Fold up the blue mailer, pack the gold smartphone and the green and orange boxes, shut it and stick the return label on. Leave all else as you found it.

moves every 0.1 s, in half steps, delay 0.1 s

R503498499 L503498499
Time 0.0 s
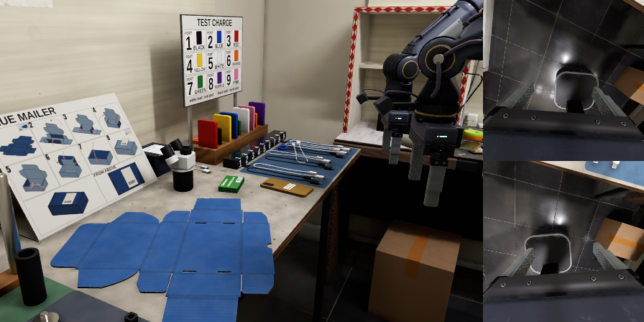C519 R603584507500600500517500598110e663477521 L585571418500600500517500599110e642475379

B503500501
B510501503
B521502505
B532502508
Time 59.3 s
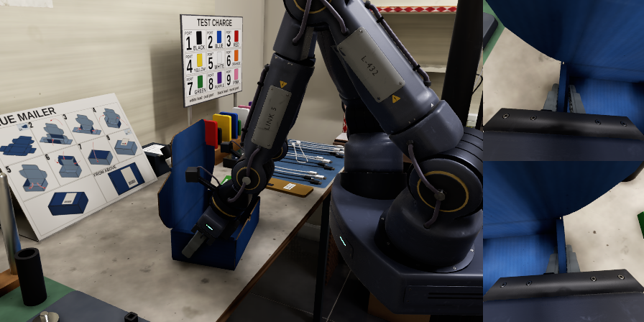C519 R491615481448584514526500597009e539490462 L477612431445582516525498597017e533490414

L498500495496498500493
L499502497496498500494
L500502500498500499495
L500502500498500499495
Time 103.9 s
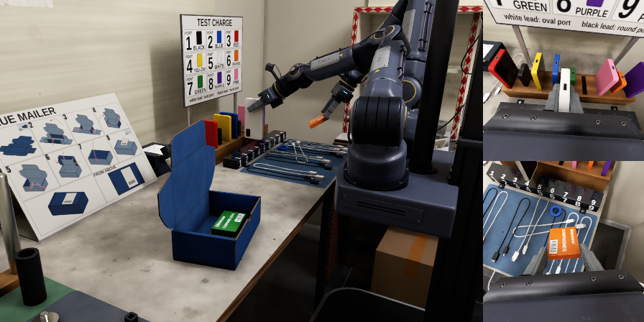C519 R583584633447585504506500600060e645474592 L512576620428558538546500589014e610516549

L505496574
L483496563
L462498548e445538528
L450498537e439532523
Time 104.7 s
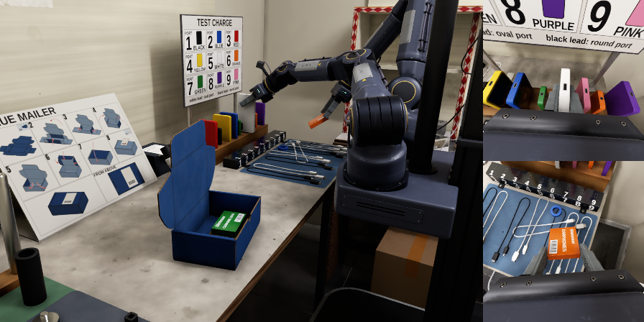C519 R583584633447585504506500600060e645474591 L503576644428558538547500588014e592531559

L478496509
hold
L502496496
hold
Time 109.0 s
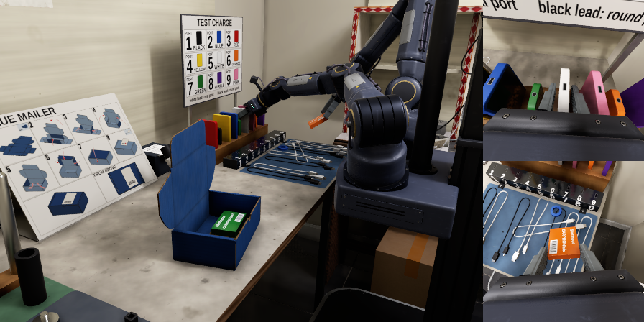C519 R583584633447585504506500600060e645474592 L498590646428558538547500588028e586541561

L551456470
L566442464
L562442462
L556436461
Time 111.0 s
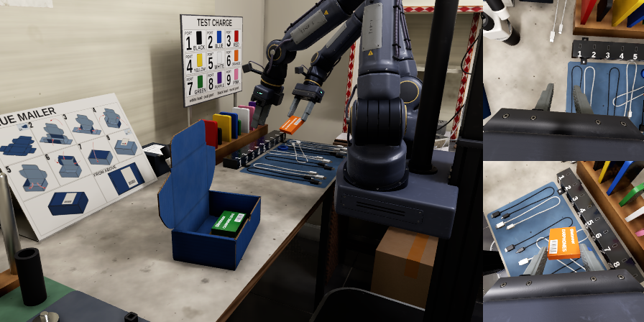C519 R552584614460584464433500575060e618477599 L515576549475596515550500587036e584474507

R425496453499444502500 L490528378487498478500
R455498470499464502500 L495516426491498487500
R486498488 L500504473
hold
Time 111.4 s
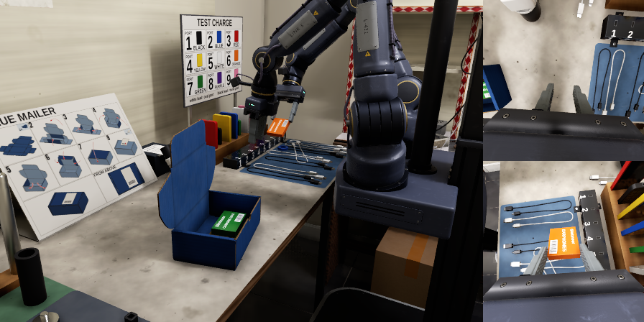C519 R539584606474584452413500549060e603482601 L514581529488599508549499587036e575471499

hold
hold
hold
R500500500 L498500499
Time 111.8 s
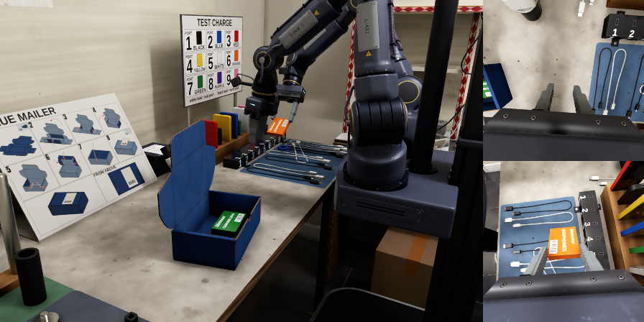C519 R539583606473584452413500549060e603482601 L514581529488599507549500587036e575471499

hold
hold
R502498501
hold
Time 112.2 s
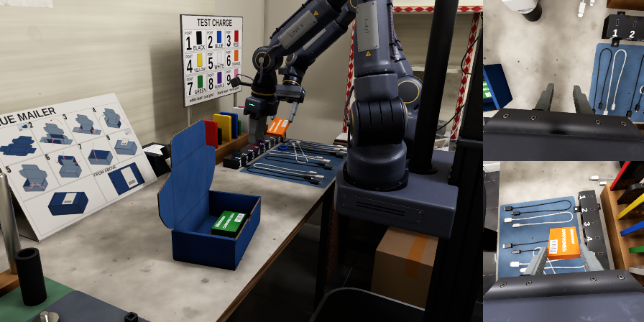C519 R539584606473584453413500549060e603482601 L513581529488599507549500587036e575472499

hold
B499502501
B497509504
R500498496 L501498498 B494520509
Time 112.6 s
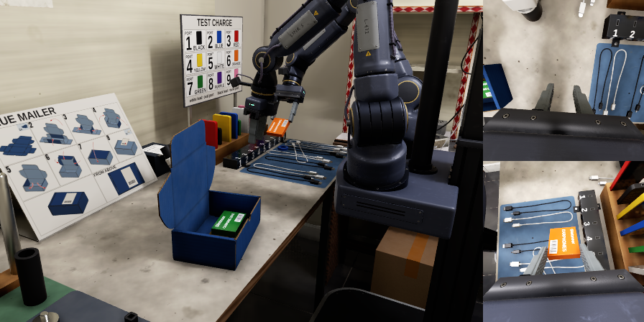C519 R539584606473584452413500549060e603482601 L513581528488599507549500587036e575472499

B490531514
B487541518
B484549522
B482555525
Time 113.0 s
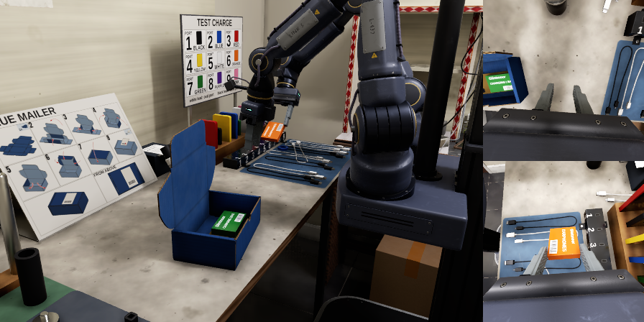C519 R532583587476584451411500545060e597482588 L510581509487599506545500589036e573472485

B480560527
B479564529
B478566530
B478565529
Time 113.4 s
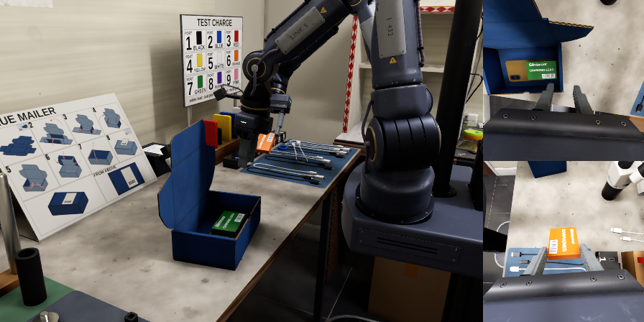C519 R521584554480584449407500538060e587482560 L506581474487599505537500593036e570472456

B479562528
B481559527
B483551523
B485545520
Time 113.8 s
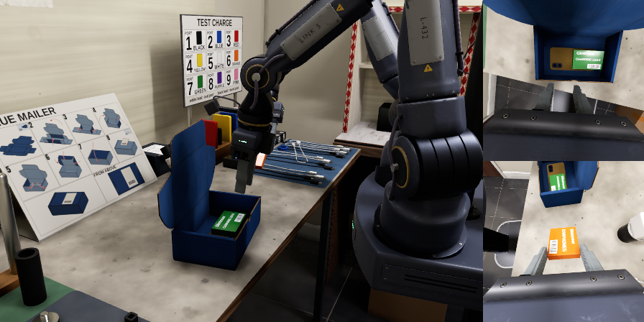C519 R514583519484584448405500530060e578482531 L505581438487599504530500595036e571472425

B489534515
B493525511
B496514507
hold
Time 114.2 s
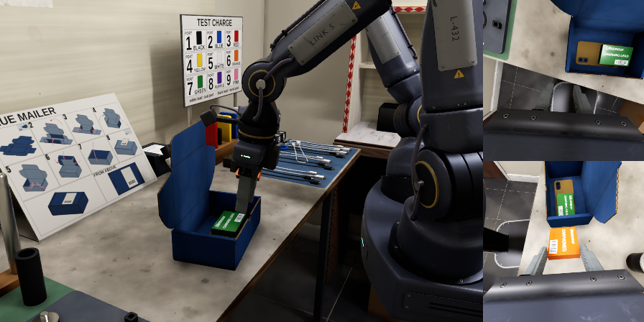C519 R511583500486584448404500526060e574482512 L505581419486599504526500597036e572472407

hold
hold
hold
hold
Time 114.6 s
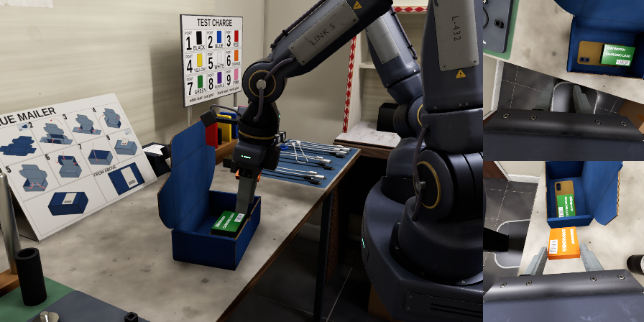C519 R511584500486584447403500526060e574482511 L505581419486599504526500597036e572472405

R488498458 L489480499498528499500
R474500419 L479460498498554499500
R467500398 L473452495498566499500
R469498399 L473454495498566499500
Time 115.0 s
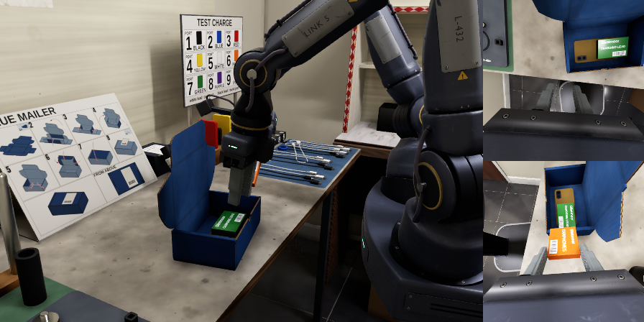C519 R507584490486584447403500526060e573482509 L502575419488599506548501588036e571471400

R469498399e475502456 L471454499496568500500
R468498400e473504452 L470456498496568500500
R468498400499502502500e473506452 L464460500498566499500
R468500400 L459468501499564497500
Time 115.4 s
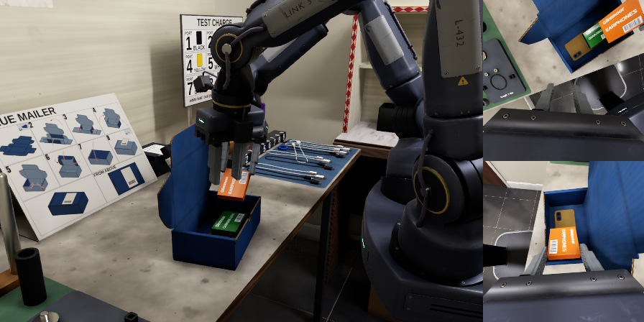C519 R500584469486584448403500526060e568482500 L496566418492599508584502553036e567471392

R470504401 L453476505499560497500
R470510406 L445484506501558498500e448518523
R476530427 L432498510503556499500
R484552452 L417512514504558497500
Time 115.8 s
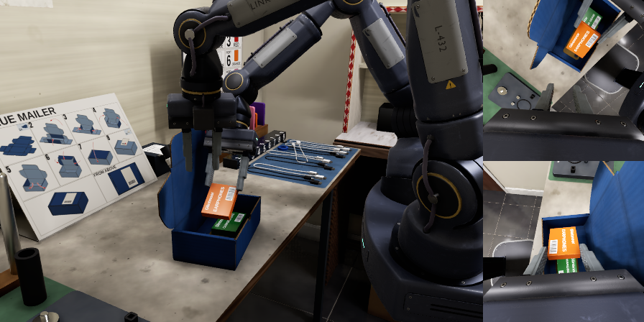C519 R493586448485584447404500527060e562485490 L484562419498599510599501513036e558473393

R491570478 L408520518505556496500
R496574491 L410520517506550496500
R500560500e464534500 L445512510504532500500
R503542504 L483504503502512501500
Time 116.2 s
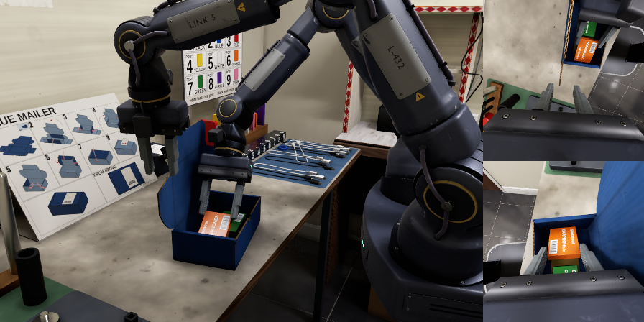C519 R491600444485584447404500527060e552492487 L466566422506599513597498475036e538484399

R507530508
R509526513
R507524517
R506526514
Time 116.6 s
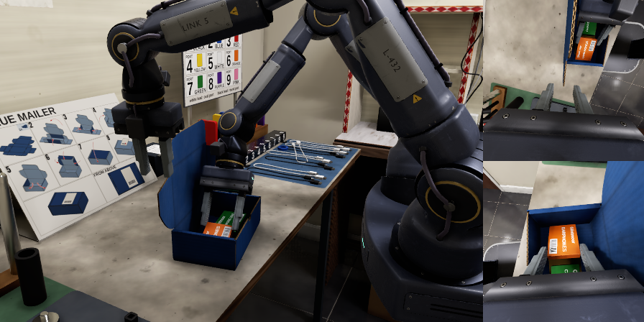C519 R492607445485583447404500527060e549496489 L465566422506599513596498473036e536485399

R505526512
R504524509503500499512
hold
hold
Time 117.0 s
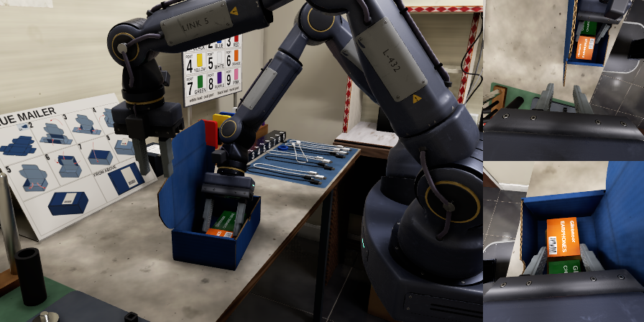C519 R492611447485583447404500527060e546499492 L465566422506599513596498473036e536485399

R502502501
hold
hold
hold
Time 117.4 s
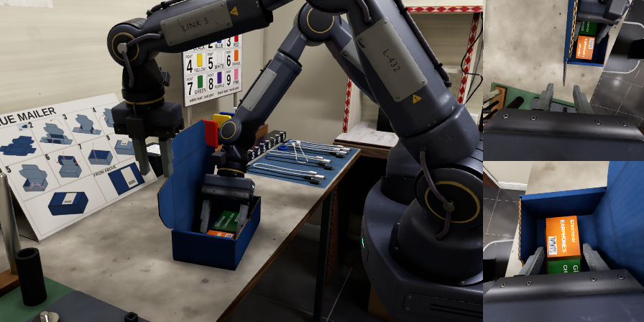C519 R492612447485584447404500527072e546500491 L465566422506599513596498473036e536485399

hold
hold
L504496500
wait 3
R507454517503500499500
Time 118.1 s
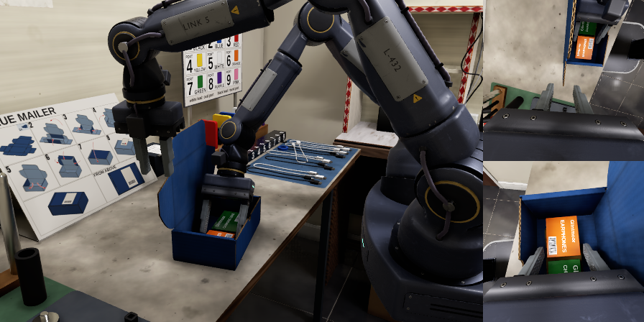C519 R492612447485584448404500527072e546500491 L465566422506599513596498473036e536485399

R514408534508500497494
R517388549514500498500
R520398557520500497483e573436472
R521404574530502495500
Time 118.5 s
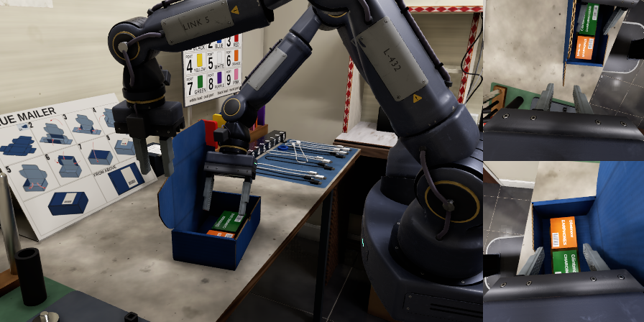C519 R494598453486587452404499527072e556489490 L466566422506599513596498473036e536485399

R522412581534502495471
R523412588539502495500
R516416591539502495492
R493426593531502491500
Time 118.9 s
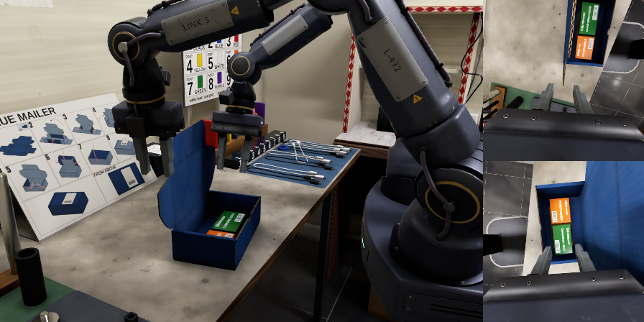C519 R498579469488595473404496527043e571479484 L465566422506599513596498473036e536485399

R466440593522500489500
R436464586509500487500e435538505
R424484569499498488500e415554513
R449496539496498494500
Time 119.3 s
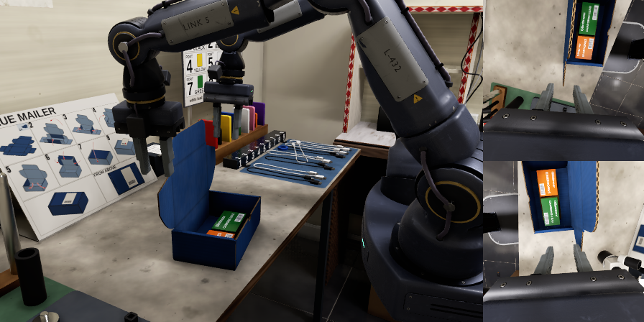C519 R492566488495599488404498527036e567481484 L465566423506599513596498473036e536485399

R484498514
hold
hold
hold
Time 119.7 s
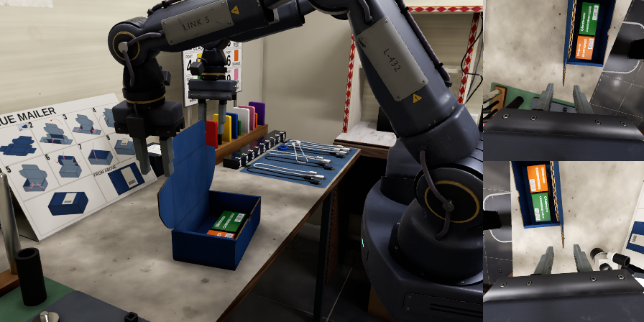C519 R485566493498599486404502527036e560485486 L466566423506599513596498473036e536485399

hold
R503528495501502503500 L507528504501500503500
R507558490502502505500 L512558506502500505500
R509572487502502505500 L514572507501500507500
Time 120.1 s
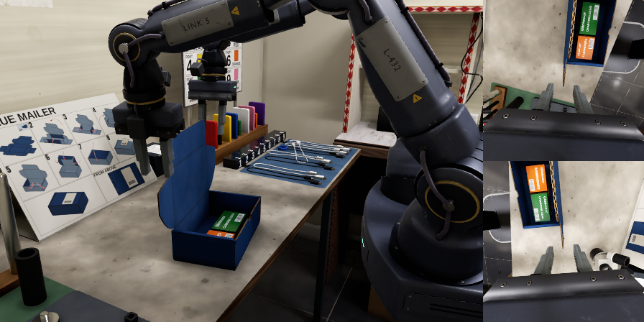C519 R485568493497599486404501527036e560485486 L466568423505599513596499473036e536485399

R509566487501502507464 L514566507501500507464e495508513
R506542492 L511542505
R505514498
hold
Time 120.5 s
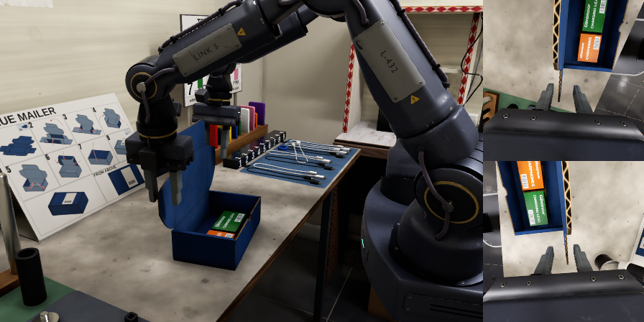C519 R486581490493599487404497528036e559487485 L468581424501599514596503473036e535486401

hold
hold
hold
hold
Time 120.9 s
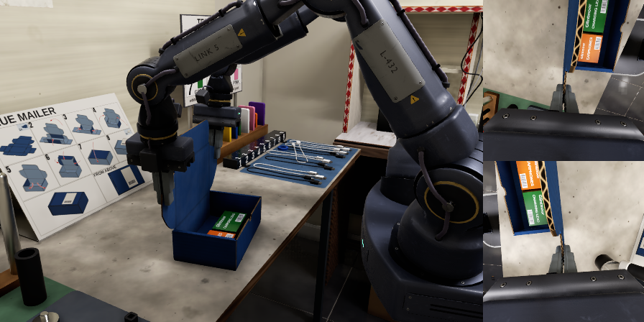C519 R486581490493599487404497528002e559487485 L468581424501599514596503473002e535486401

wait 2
R503498499502504501500 L504498500500496500500
R509500496500524500500 L510498498502476501500
R515500492500544500500e511490474 L517498497502456501500
R519500489500554500500e516488465 L521498499503446499500
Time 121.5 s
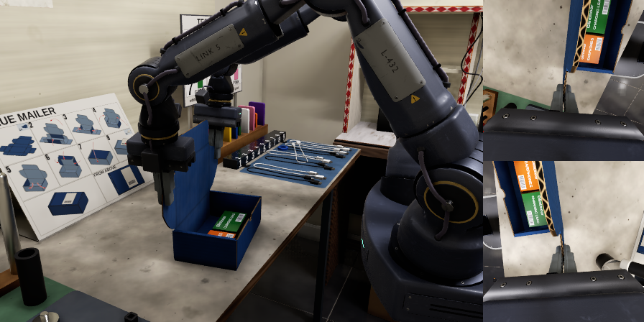C519 R487581490492599488406497535002e560486484 L469581424500599514598503480002e536485401

R520500488500556500500e516490465 L522498500503444499500
R518500487498558499500e515494463 L523500503501442498500
R516500486498556499500 L522498505501444498500
R513500484500558500500 L521498506501442498500
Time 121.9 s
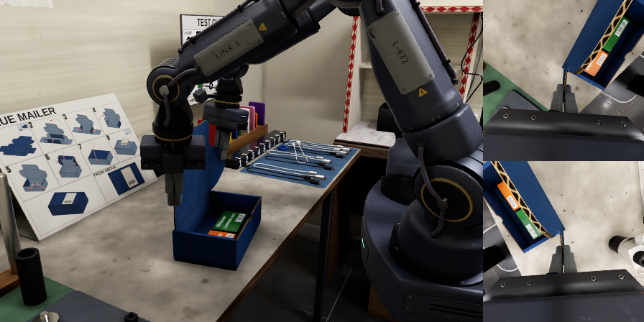C519 R490581488487599490427497568002e564483477 L473581424494599515598503520002e542482403

R514500482500556500500 L521498508501444498500
R512500481498556499500 L519498512501444498500e528496537
R510500480498556499500 L519498512500444500500e528498541
R507500481500556500500 L515500514502444501500e526500542
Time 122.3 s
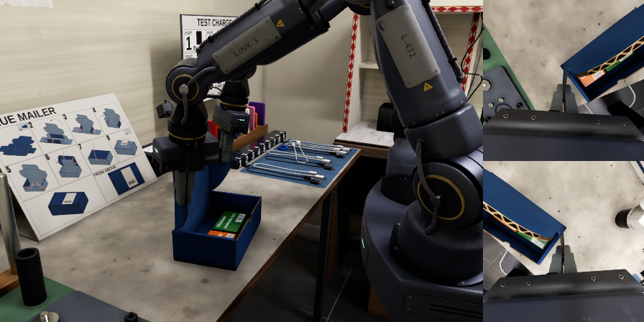C519 R493581485484599495461498592002e567483469 L477581426489599512581502558002e548480409

R506500480500556500500 L514500516503444499500
R504500479498556499500 L514498516501444498500
R501500480497554501500e502520447 L511500517502446501500
R505502482499546506500 L513502514504452505500
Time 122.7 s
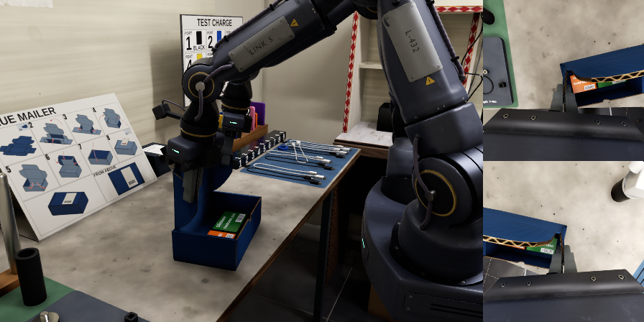C519 R493581481483599501502499600002e568484458 L479581429485599508551501586002e554481417

R508506484502536514500 L515504510505462512500
R515510488506520523500 L519510503509478522500
R521516490509506531500 L523514498510492530500
R524518492509500536500 L525518495510498534500
